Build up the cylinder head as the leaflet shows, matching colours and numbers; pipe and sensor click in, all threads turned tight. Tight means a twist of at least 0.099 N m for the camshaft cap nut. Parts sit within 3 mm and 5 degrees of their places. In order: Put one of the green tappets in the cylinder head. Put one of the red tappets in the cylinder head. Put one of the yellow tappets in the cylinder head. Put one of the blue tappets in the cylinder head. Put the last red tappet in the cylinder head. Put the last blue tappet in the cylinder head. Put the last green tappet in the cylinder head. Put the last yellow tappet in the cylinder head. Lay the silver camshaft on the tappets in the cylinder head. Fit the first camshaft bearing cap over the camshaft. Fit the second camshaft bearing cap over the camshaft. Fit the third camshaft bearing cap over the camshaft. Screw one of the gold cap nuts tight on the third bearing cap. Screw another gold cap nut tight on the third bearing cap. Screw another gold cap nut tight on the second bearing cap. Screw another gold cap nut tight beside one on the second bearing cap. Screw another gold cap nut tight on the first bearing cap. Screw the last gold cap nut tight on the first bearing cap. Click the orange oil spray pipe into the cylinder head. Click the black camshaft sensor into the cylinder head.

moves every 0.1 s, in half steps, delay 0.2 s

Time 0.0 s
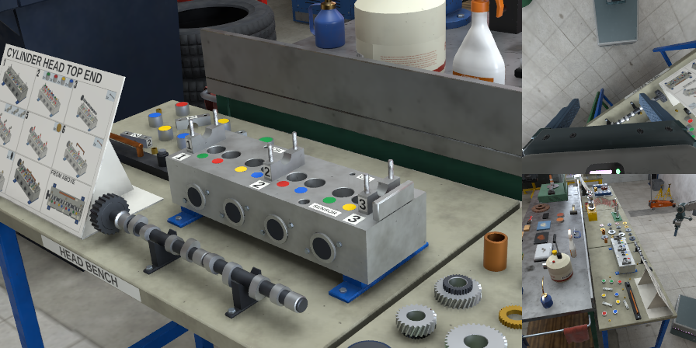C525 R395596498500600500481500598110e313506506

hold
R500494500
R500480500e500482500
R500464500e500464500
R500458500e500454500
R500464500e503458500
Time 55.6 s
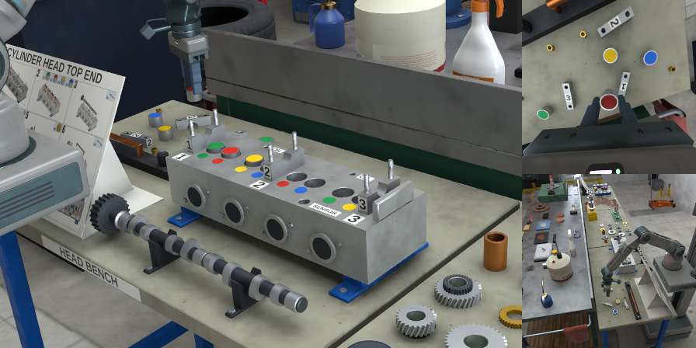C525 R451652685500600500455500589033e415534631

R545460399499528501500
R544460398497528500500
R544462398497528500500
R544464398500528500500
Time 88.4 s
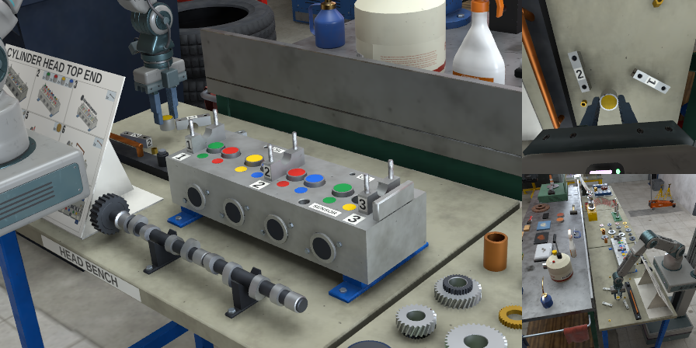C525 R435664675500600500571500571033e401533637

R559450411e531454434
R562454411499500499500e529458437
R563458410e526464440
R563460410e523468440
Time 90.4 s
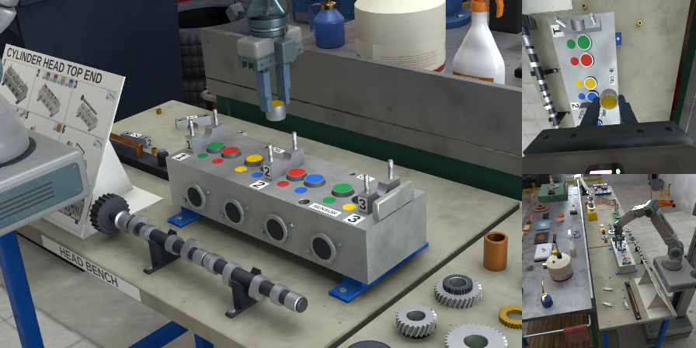C525 R496626580499600500571501571033e428513582

R565494403
R566500404
R566508404
R565520405
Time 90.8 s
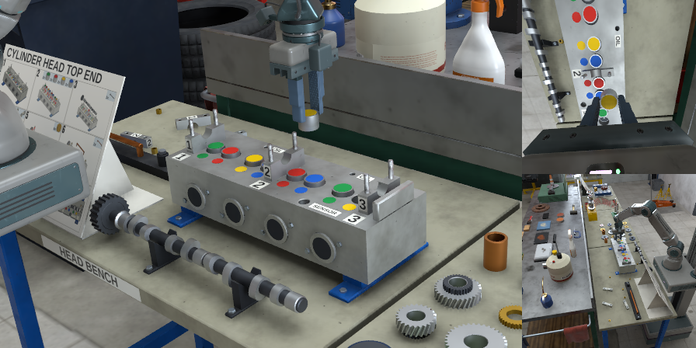C525 R511624557499600500571501571033e437520573

R559540414
R547560428
R528572457
R512566483
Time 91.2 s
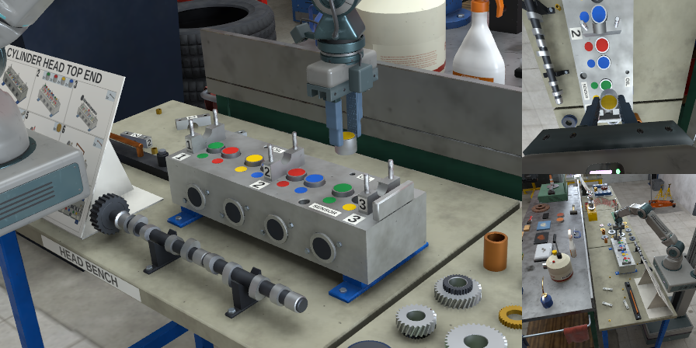C525 R522627539499600500571501571033e448531563

R503540500
R499514501
hold
hold
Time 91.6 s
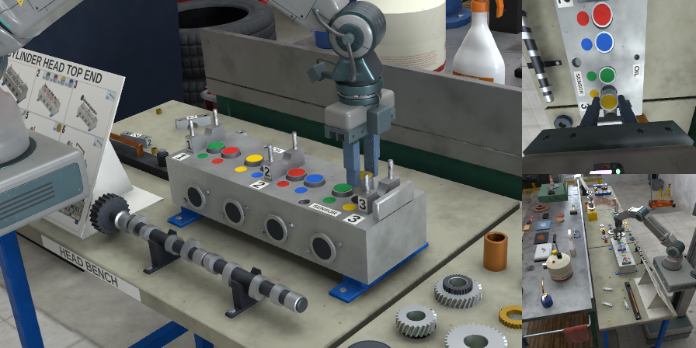C525 R527641531499600500571501571033e454541558

hold
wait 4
R500508500500502500500
R500516500
R500520500
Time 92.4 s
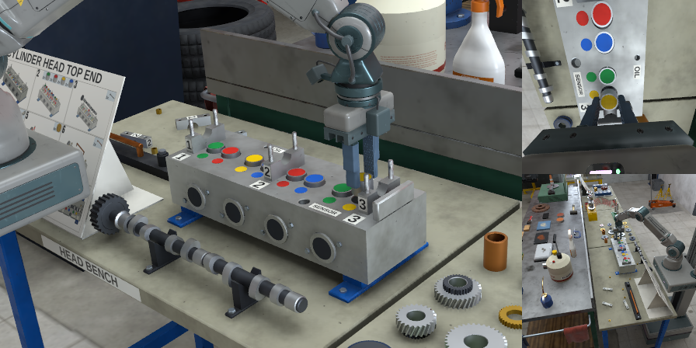C525 R527641531500600500571501571033e454540559

R500518500
R500524500
R500528500
R500520500
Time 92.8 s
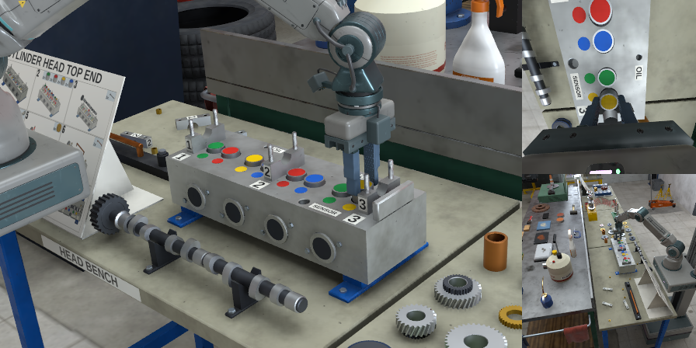C525 R527645531500600500571501570033e455542558

hold
hold
hold
R500500500500500500517
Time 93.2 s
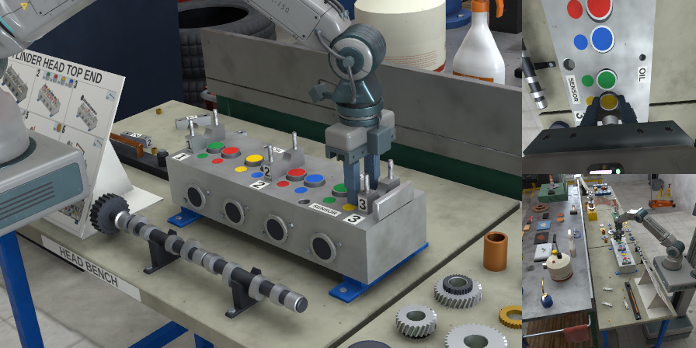C525 R527648531500600499571501570033e457544558

hold
hold
hold
hold
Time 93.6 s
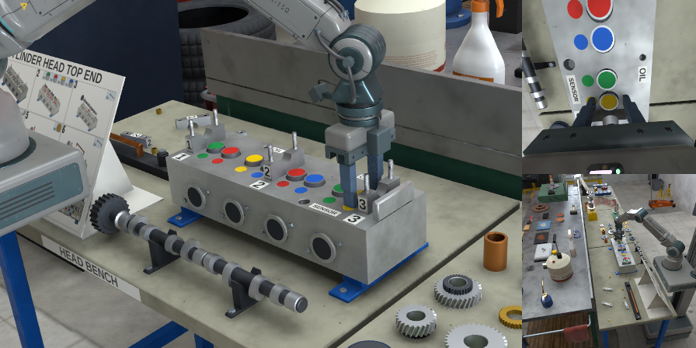C525 R527648531500600500571501570050e457544558

hold
R486474502501500499500
R467450501504500496500
R436446500507500493500
R411466499509500492500
R398484500510500490500
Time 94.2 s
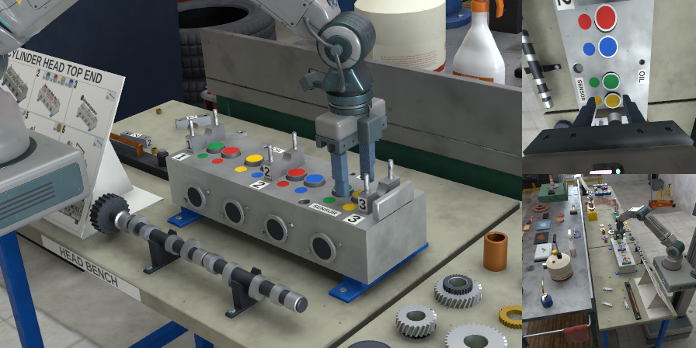C525 R523642531502600501571498570050e453539558

R392494500512500489500
R392504500513500490500
R392510500512498492500
R394516501512498492500
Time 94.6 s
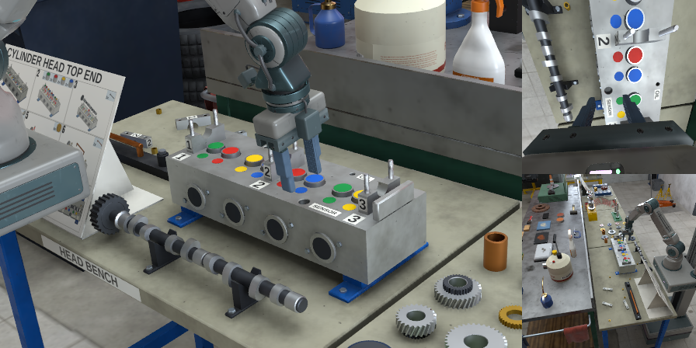C525 R501639532510599509571487569050e439522554

R394520501512500489500
R395524500512500489500
R397526502512500492500e443486425
R398532503512500492500e441496412
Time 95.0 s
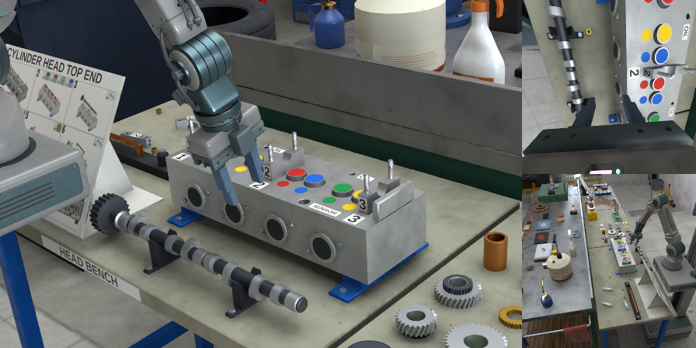C525 R482642532516597516569477568050e426513545

R401536503512500489500e442508401
R408542502510500490500e439526387
R418546504509500492500e434544372
R442546506507500493500
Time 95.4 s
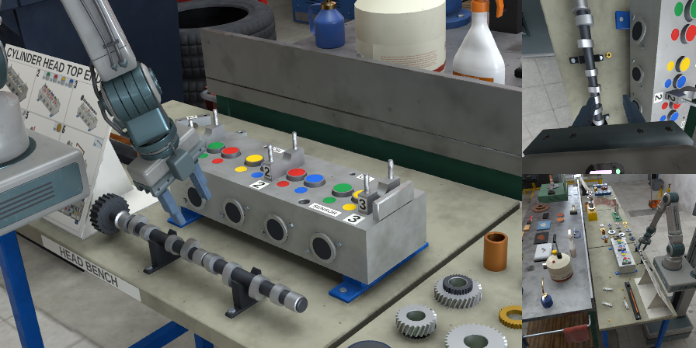C525 R458650534525594524567466566050e413512528

R467546509
R488532508503500497500
R500514506
hold
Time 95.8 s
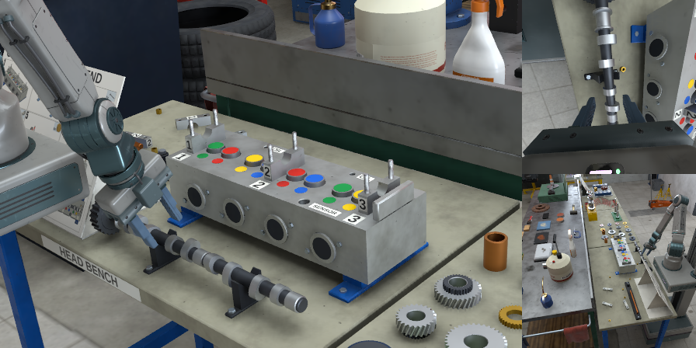C525 R447659536528592528566460564050e400523502

R500500500
hold
hold
hold
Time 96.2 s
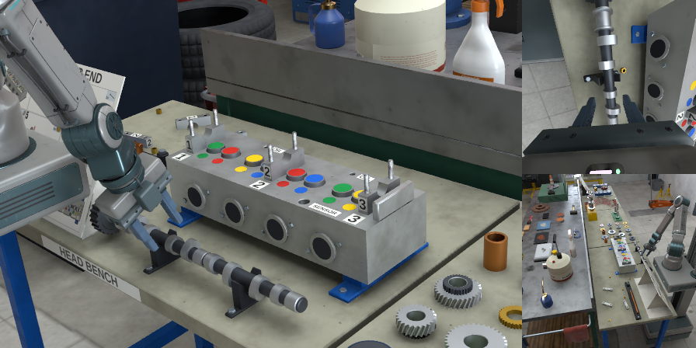C525 R447660536529592528565460564050e398527498

R507516510500498500500
R511532517
R511538517
R510532513
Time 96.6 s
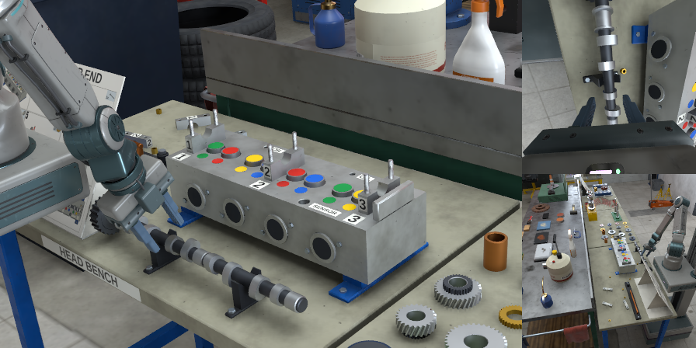C525 R448662538528592529565460565050e399529497

R507524510
R506518506
hold
hold
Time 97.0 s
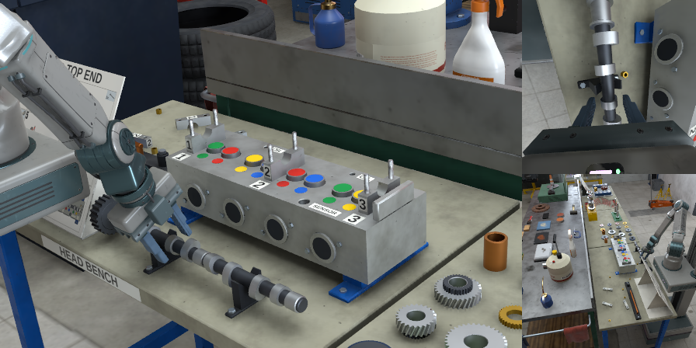C525 R450668540528591529565460565050e400540488

R500500500
hold
hold
hold
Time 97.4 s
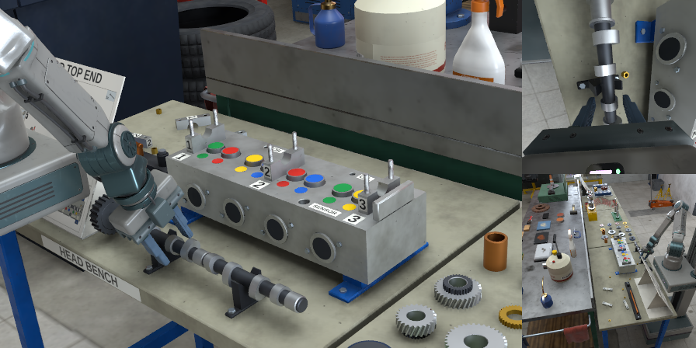C525 R450669540528592529565460565050e400542487

R500500500500500500460
R500500500500500500460
R500500500500500500460
R499500499499500501490
R499500499499500501490
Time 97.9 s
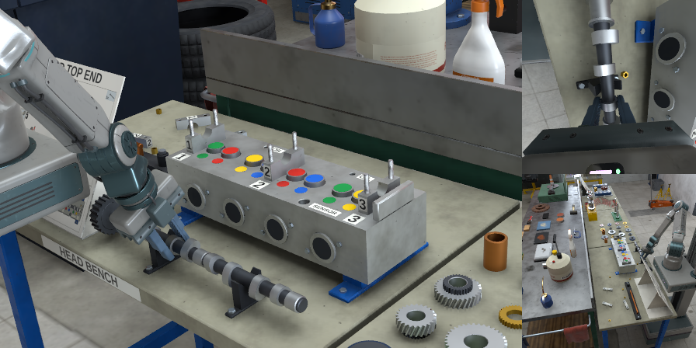C525 R450669540528591529565460565030e400542487

R499500499500500500490
hold
hold
R499478499
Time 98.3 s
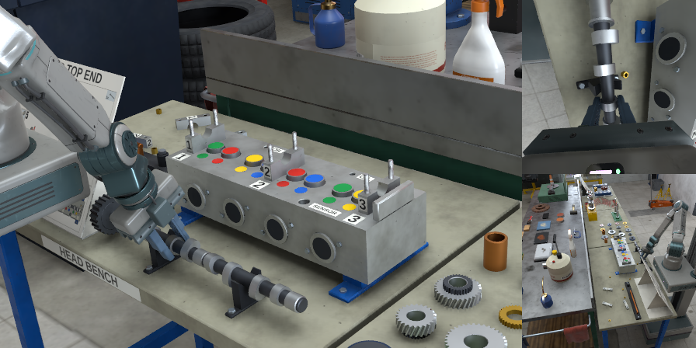C525 R450669540528592529565460565030e400542487

R500456503
R511426514
R519400526500498500500
R532394536
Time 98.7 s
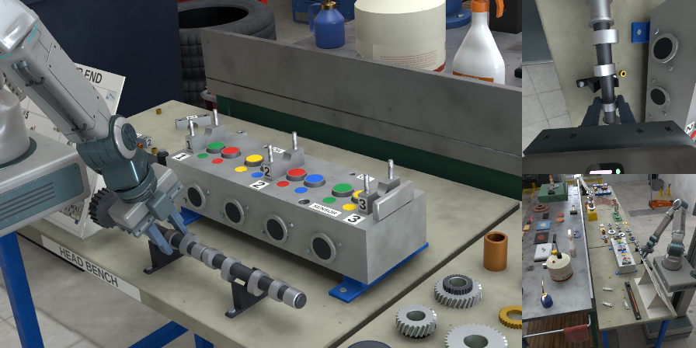C525 R451665540527592529566460564030e401537491

R543396545
R548406551
R552410552
R558420558
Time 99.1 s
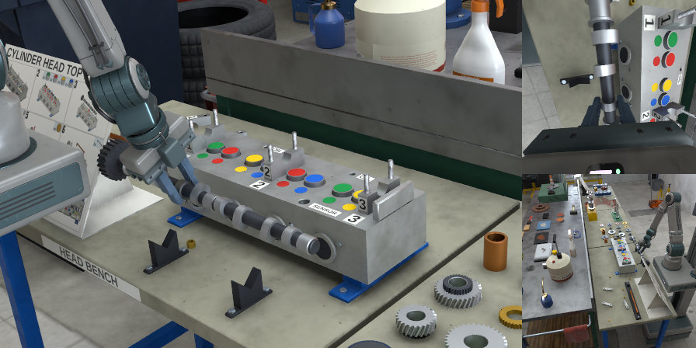C525 R457648547526592529566461564030e409511525

R562426562
R565438563
R563450564
R562472562
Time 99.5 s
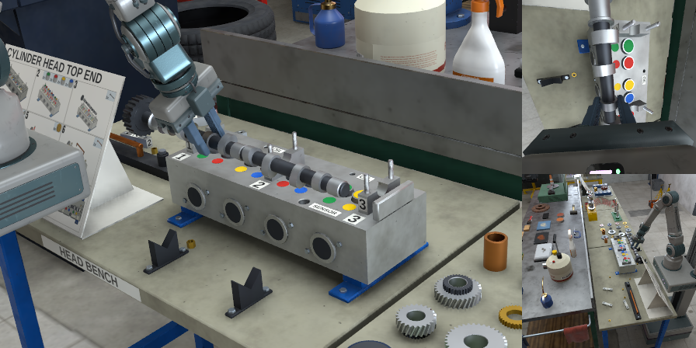C525 R469632559526592529566461564030e408503548

R558492558
R539516538
R518530519
R501520501
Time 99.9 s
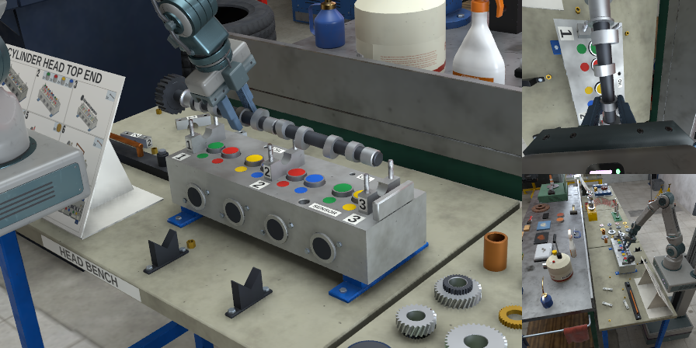C525 R484629573527592528566461565030e413504555

R497502497
hold
hold
hold
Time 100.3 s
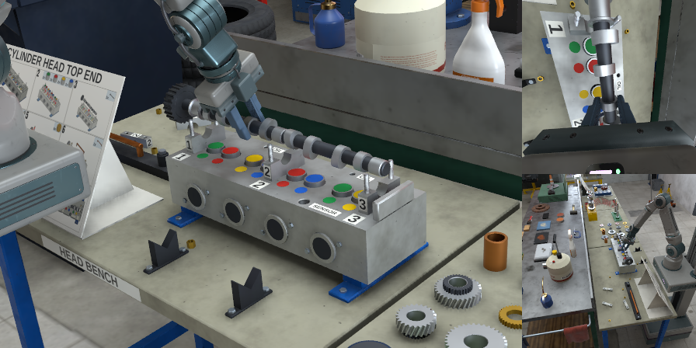C525 R485634574527592529565461565030e419507554

hold
R497490497500500497500
hold
hold
hold
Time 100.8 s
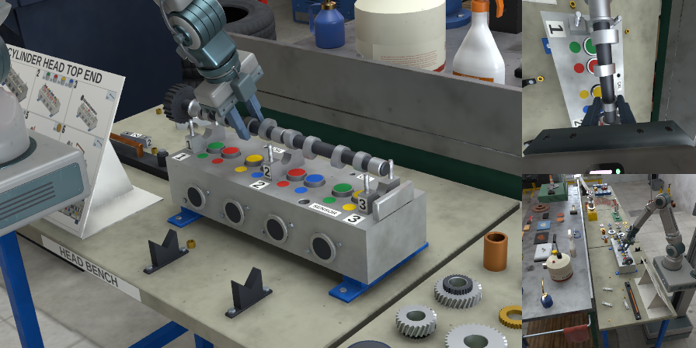C525 R485634574527592528565461565030e419507554

R499488499
R499490499
R499498499
R497510500500502497500
R497516497
R497514497
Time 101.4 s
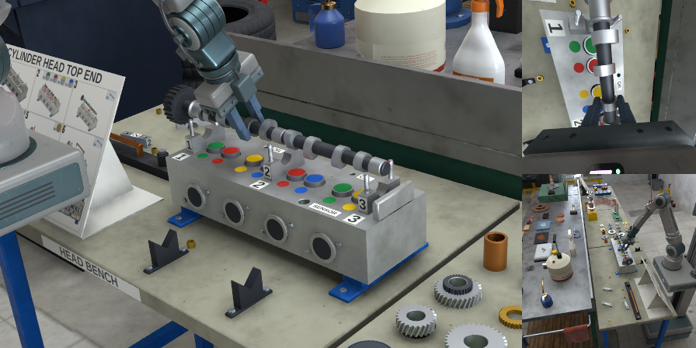C525 R485634574528592528565460565030e420507553

R497512497
R497508500
R497508500
R497504500
